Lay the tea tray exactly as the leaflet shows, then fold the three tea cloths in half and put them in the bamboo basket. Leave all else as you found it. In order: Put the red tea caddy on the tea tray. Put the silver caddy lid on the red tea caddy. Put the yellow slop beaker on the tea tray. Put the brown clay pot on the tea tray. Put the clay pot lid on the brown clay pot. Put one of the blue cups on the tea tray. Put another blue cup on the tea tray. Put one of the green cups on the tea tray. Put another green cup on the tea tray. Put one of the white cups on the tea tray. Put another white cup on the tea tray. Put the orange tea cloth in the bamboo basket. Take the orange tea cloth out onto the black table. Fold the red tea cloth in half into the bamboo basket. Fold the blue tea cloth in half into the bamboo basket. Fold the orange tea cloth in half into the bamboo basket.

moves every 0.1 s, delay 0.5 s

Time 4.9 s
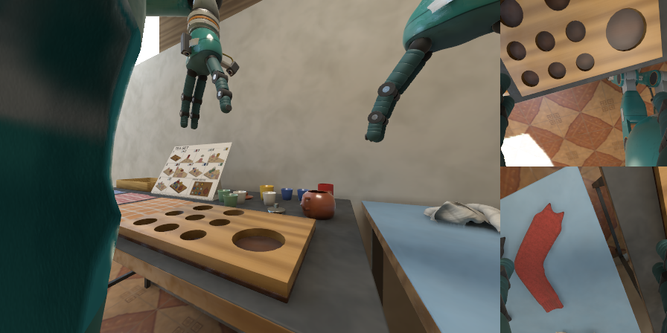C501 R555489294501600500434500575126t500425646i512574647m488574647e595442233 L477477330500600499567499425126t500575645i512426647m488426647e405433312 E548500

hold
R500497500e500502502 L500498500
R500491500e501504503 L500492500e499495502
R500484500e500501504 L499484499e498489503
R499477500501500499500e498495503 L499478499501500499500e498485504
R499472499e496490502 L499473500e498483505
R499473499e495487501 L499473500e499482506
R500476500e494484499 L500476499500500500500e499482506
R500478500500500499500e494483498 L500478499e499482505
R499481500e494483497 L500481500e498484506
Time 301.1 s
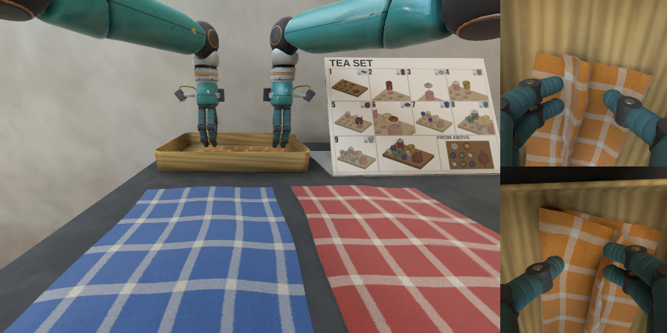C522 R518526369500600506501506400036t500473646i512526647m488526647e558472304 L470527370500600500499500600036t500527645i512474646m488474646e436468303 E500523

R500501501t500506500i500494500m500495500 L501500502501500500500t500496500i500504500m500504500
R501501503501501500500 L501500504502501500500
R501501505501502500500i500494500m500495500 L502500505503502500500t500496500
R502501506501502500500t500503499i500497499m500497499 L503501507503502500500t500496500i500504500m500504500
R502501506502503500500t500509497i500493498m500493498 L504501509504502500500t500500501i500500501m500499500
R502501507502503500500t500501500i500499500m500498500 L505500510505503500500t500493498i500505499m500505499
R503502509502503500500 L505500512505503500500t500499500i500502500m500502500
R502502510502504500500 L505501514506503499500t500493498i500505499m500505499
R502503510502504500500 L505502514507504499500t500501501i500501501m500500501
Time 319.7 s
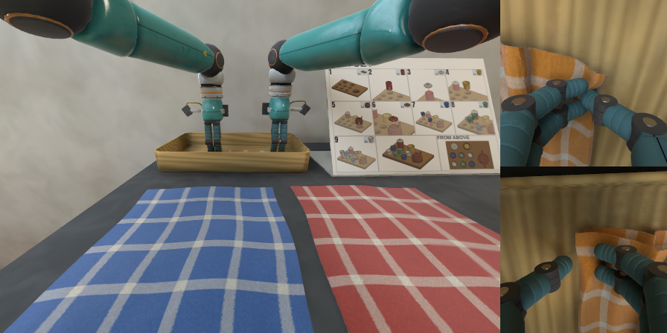C522 R517535375500600508501508400020t500481646i512518647m488518647e550475303 L472536374499600502499498600000t500506645i512496645m488497646e446472303 E500523

R500502501
R501502501
R500502499
R500503498501500499500
R501502497i500501500
R501502496499501500500m500501500
R501503496498501500500m500502500
R500503497497500500500i500503501
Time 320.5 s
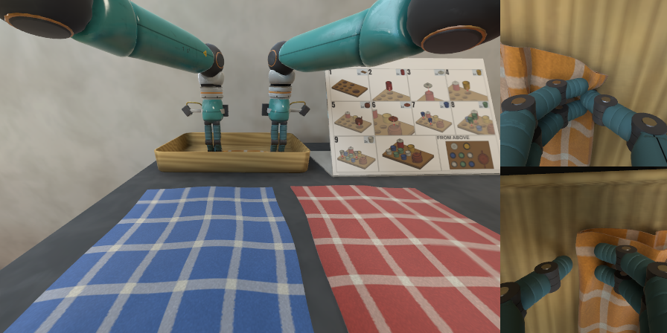C522 R517535375500600508501508400020t500481646i512518647m488518647e550475303 L472536374499600502499498600000t500506645i512496645m488497646e446472303 E500523

R500502497497500500500
R500502496497500500500i500504502m500503501
R500502496497500500500i500505502m500503501
R500503497497500500500m500503501
R500503497497500500500i500505502m500503501
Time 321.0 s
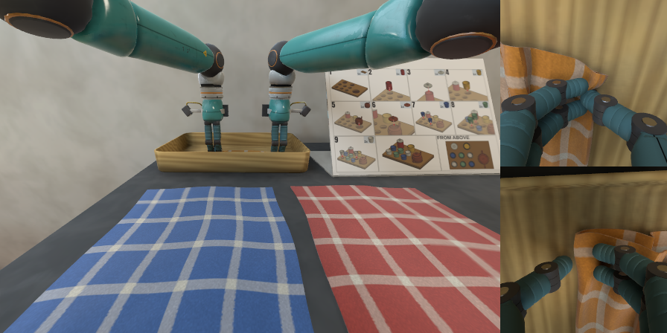C522 R517536373501600507500507400018t500481646i512516645m488516646e551476303 L472536374499600502499498600000t500506645i512496645m488497646e446472303 E500523

R500502496496500500500i500506502
R500502496496500500500
R500502497497500500500i500506502
R500503497497500500500m500502501
R499502497497500500500
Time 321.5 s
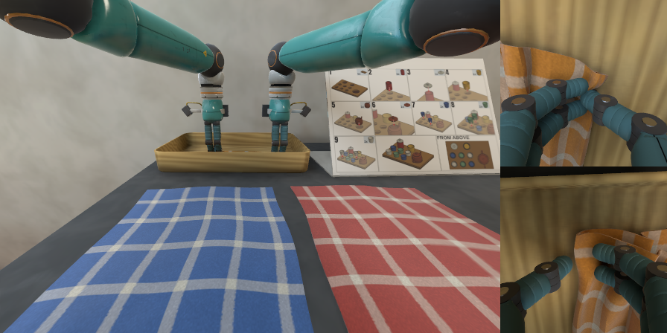C522 R517536371500600502500502400019t500481646i512516646m488517646e549475303 L472536374499600502499498600000t500506645i512496645m488497646e446472303 E500523

R499502497
R500502498499499500500
hold
Ri500502501m500499500
hold
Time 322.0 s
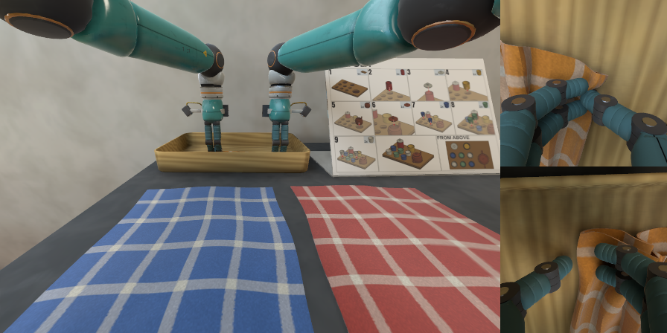C522 R517536369500600496500496400021t500481646i512519647m488519647e545474303 L472536374499600502499498600000t500506645i512496645m488497646e446472303 E500523

hold
Rt500505500i500494500m500494500
hold
Rt500505500i500493499m500493499
Rt500505500i500493499m500493499
Rt500505500i500494500m500494500
R500503501t500505500i500495500m500495500
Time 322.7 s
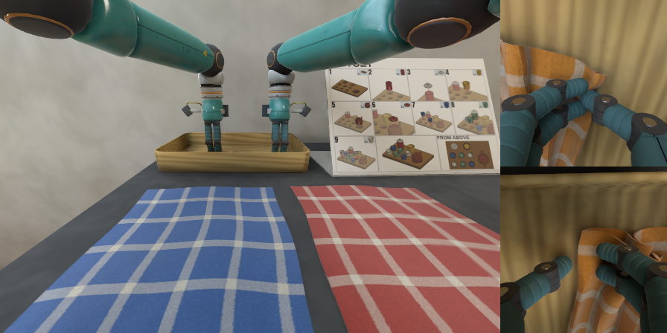C522 R517536368500600495501495400020t500481646i512519647m488518647e545474303 L472536374499600502499498600000t500506645i512496645m488497646e446472303 E500523

Rt500505500i500495500m500495500
Rt500506500i500495500m500494500
R500504501i500494500m500494500
Rt500502499i500494499m500495499
Ri500493499m500498498
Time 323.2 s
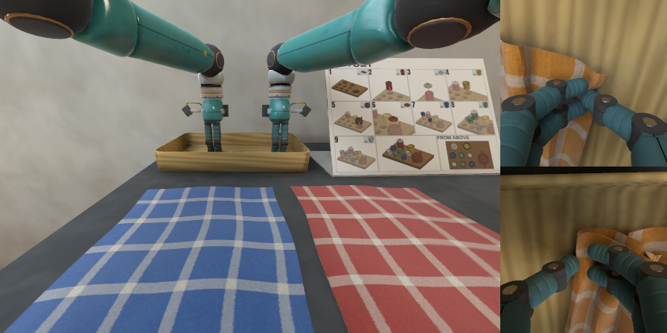C522 R517536368501600494501494400004t500489646i512511647m488509647e545474303 L472536374499600502499498600000t500506645i512496645m488497646e446472303 E500523

R500504501t500504498i500498499m500495498
Rt500514494i500492496m500488495
Rt500524488i500485492m500480491
Rt500530482i500479488m500475487
hold
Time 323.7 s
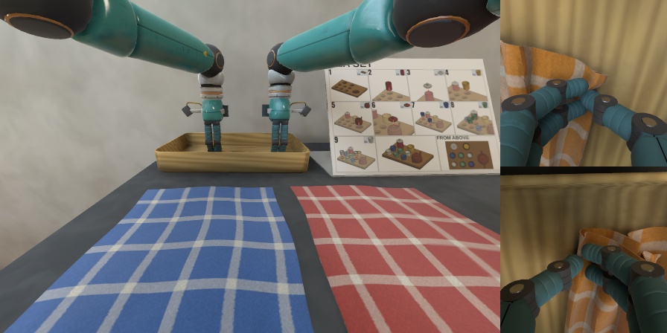C522 R517536369500600494501494400000t500490646i512505647m488508648e545474303 L472536374499600502499498600000t500506645i512496645m488497646e446472303 E500523

hold
hold
R501504500
hold
hold
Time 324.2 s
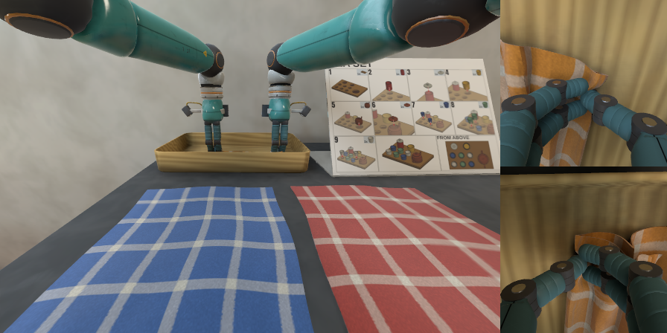C522 R517536369500600494501494400000t500495645i512503646m488505647e544474303 L472536374499600502499498600000t500506645i512496645m488497646e446472303 E500523

hold
hold
R501503501
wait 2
R501504500
hold
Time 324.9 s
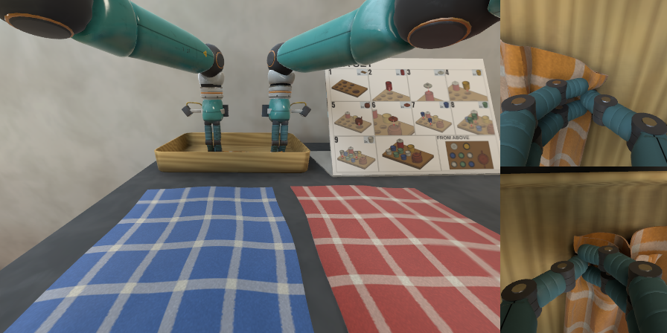C522 R517536368500600495501495400000t500495645i512503646m488505647e545474303 L472536374499600502499498600000t500506645i512496645m488497646e446472303 E500523

hold
hold
hold
hold
R501501501 L500501500
